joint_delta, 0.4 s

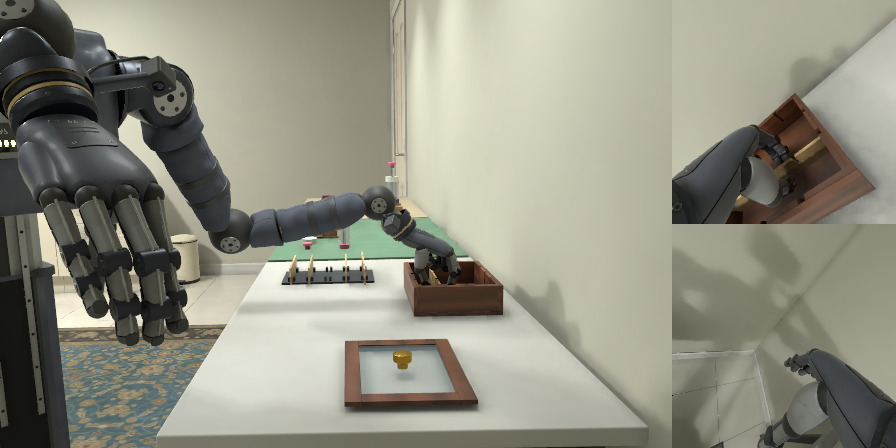R joints 78 32 -75 100 48 -84 65, 603 -96 243, 0 0 -100, 100 0 0, 96, tips 15 -12 123, 21 106 124, 4 106 125, -13 107 122, -28 104 102. L joints -14 30 50 90 28 -60 -1, 325 702 36, 3 11 -99, -73 -67 -10, 16, tips 15 -32 124, 24 -63 125, 7 -63 125, -10 -41 61, -22 -40 56. Torso joints 716. Base. Camera 983 -268 354, -69 70 -15, 72 70 -3

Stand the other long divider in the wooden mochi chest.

R500500500501500499501500 L473526549563533423507505t500503500i500498500m500498500r500500503l500500502 B500500500
